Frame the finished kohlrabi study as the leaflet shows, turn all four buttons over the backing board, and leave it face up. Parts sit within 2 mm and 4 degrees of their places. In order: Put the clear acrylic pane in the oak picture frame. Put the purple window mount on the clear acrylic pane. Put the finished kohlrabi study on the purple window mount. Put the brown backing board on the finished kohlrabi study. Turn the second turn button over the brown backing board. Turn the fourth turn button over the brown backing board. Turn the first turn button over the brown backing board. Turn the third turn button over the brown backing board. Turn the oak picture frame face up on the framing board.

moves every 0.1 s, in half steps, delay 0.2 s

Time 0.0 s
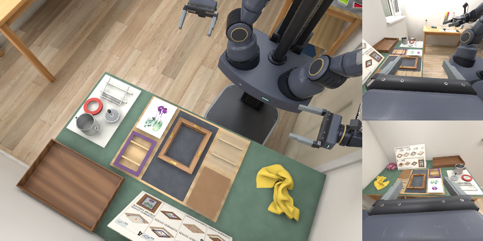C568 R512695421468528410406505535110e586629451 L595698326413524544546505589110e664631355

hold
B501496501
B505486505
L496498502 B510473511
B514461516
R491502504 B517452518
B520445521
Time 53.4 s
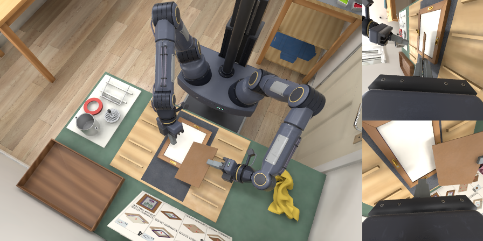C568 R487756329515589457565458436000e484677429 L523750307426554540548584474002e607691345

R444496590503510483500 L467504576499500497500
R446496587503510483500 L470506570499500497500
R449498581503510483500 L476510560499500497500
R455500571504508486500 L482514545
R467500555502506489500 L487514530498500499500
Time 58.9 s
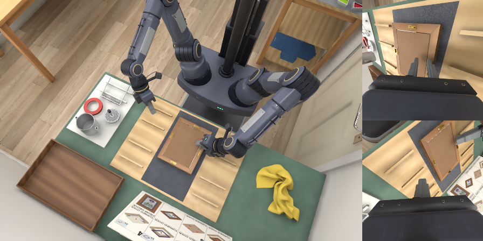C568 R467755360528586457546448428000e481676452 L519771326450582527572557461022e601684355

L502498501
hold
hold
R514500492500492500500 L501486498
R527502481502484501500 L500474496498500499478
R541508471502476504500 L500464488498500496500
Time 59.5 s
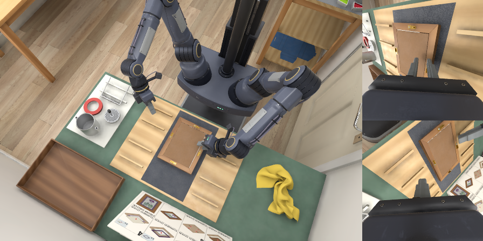C568 R468755359529586457548448429000e481676451 L520769325450582527572557461022e601683355

R549514464501470503500 L499460478497500493500
R553524462502466501500 L494472464497500493500
R553530462500464500500 L492490455498500496500
R548536466500466500500 L494512459498500496500
R538536476500470500500 L497528470498500496500
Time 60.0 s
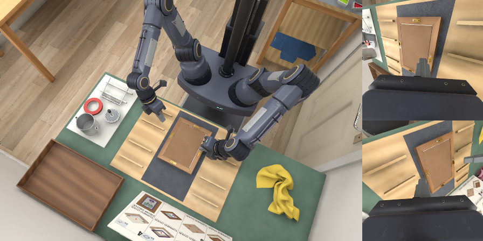C568 R481761350538587468567451444000e478678437 L519762317453585525575553460000e598684354

R527534486498476499500 L499530483498500496500
R517528491498482499500 L501524491
R508516498 L501514498498500499500
hold
R501500503500500500500
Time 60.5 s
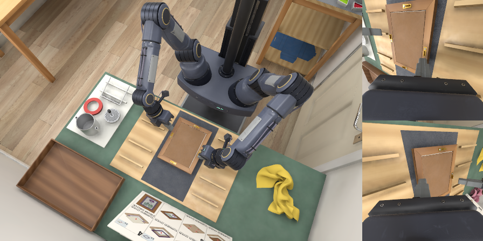C568 R487769345544587476576450459000e476680427 L519769312456586524576550459000e595687350

hold
R500500500 L499500502
R502508501 L498508503
R503518499 L495518504
R507518497 L494518506
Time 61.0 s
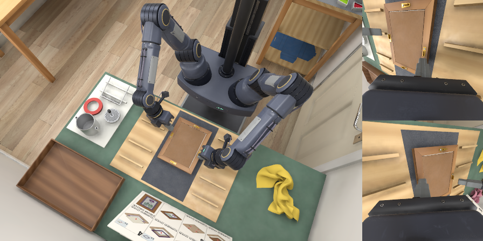C568 R487770345544587476576450459000e476681426 L518769313456587524576550459000e595687350

R510512494 L491512507
R517506494 L484504511
R522502487 L479500515
R523500481 L479500523
R519500476 L482500526
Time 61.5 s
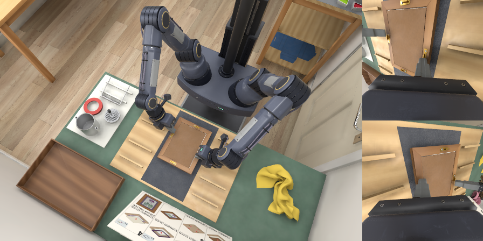C568 R490773343544587476576450459000e476681423 L515772315456587524576550459000e592687349

R513500478 L489500526
R506500478 L496500523
R502498485 L500500519
R499498495
R502494504 L499494502
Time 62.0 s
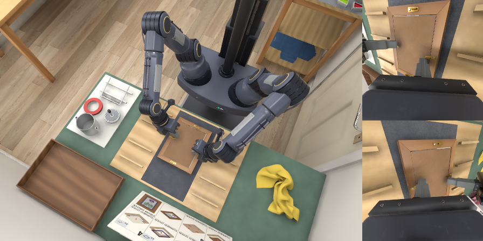C568 R493773337544587476576450458000e476683418 L512773320456587524576550459000e592686351

R509490512 L491490492
R523482521 L477482484
R538476525 L463476476
R555478533 L447478471
R568484538 L434484466
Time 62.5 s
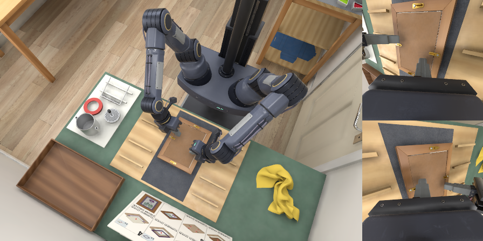C568 R498770340544587476576450459000e478681423 L507769317456587524576550459000e589687349

R572490539 L428492464
R574498537 L427500466
R568508531 L433508472
R561514527 L441514479
R544520517 L459522490
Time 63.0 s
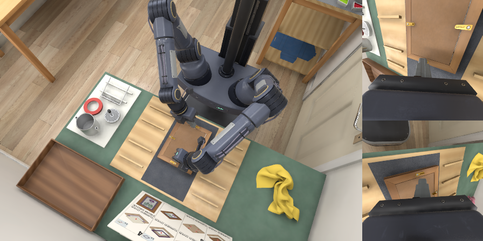C568 R516768350544587476576450459000e483677430 L489768308456587524576550459000e573697342

R523524504 L479524499
R505516491 L497514510
R491504483 L509504520
R482498483 L520498521
R477500484 L526498518
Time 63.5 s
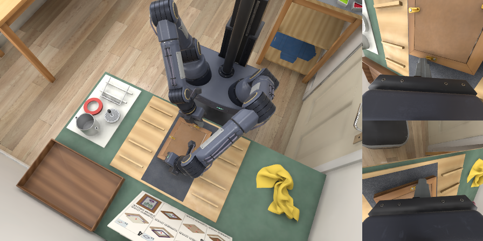C568 R521773349544587476576450459000e484677427 L484773308456587524576550459000e569700341

R476500490 L526498511
R479500497 L523498504
R486498501 L516498500
R493498503 L510498499
R502494501 L501496503
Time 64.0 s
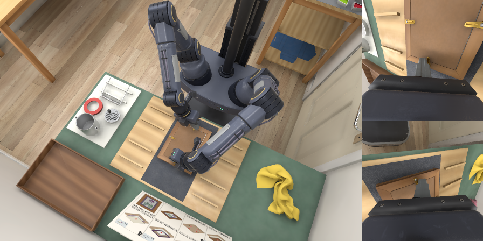C568 R516773347544587476576450459000e482678426 L489772311456586524576550459000e574697343

R507488500 L492490505498500499500
R504470500 L492484502489498496500
R495454509 L493482496479496492500
R475444527 L494480490474496489500
R453444544 L496482484470494487540
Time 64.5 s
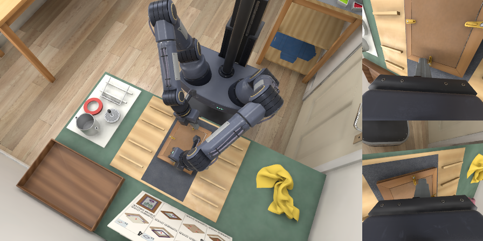C568 R516767348544587476576450458000e483677429 L488770310458589516578545456000e572694346

R438458554 L494484478468494488540e471482541
R435472559 L494488475468494488540
R432484560 L494496471469494489540
R433490558 L497504470469494489540
R443496550 L499512474469494486540
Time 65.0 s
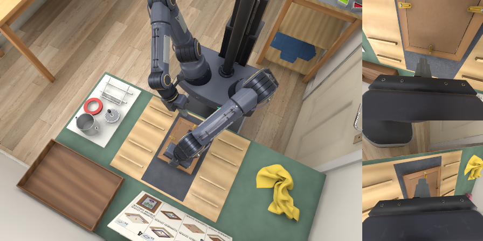C568 R500757361544587476576450459000e481676448 L486767304469594488585522451013e565690356

R459498538 L501516482470494487532
R475498522 L504516489475496492500
L508512495481498493500
R502500501 L505508499489498496500
hold
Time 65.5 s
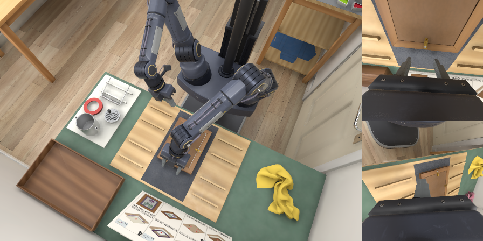C568 R490756370544586476576450459000e482676454 L486771299479591465588502452060e558689363

hold
hold
hold
R506498506498498496540 L503512502
R512498512494500490540 L504524505
R517498519491500483540 L507526509
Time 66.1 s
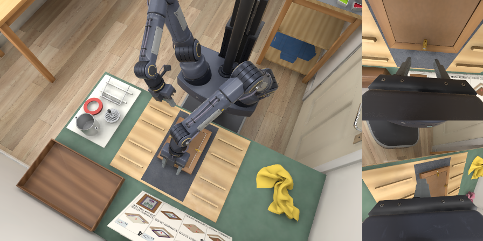C568 R490756370545586476576449459000e482676454 L487772299480591463588500452060e557690364

R519498523488500481540 L509516512
R522500525487500478540 L510508515
R525502524487500478540 L512504519
R524506522490500478540 L513500524
R525508520490500478540 L518500532
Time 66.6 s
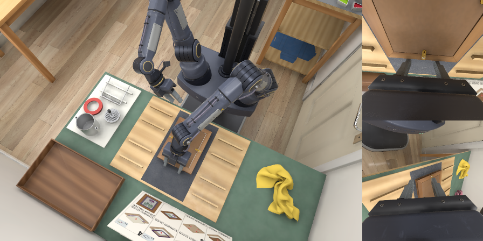C568 R495757376559574467565432465060e483677460 L488776302480591463588500452060e557689366

R526512518488500477535 L525500540
R527516514488498477500 L530500551
R524518510488498477500 L533500554
R524518507487500478500 L531500553
R521520503487500478500 L529500550
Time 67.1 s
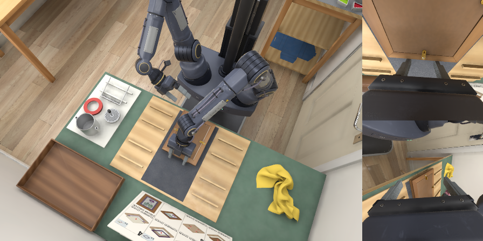C568 R502761380574555461549417474110e482677456 L495777314479590463588500452060e563683373

R521522501487500478500 L526500543
R517520499491500483500 L519500530
R514518497494502490500 L514498523
R511516497 L507486511
R508512498498500499500 L504470500
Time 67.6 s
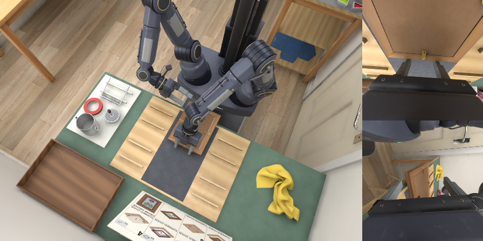C568 R506766380581538456534408482110e475678444 L500777323480591463588500452060e567679379

R506506501500498500500 L511448497508494507500
L527436498516488512500
L554434495521486515500
R503498499 L577444492522486518540
L591460489522486518540
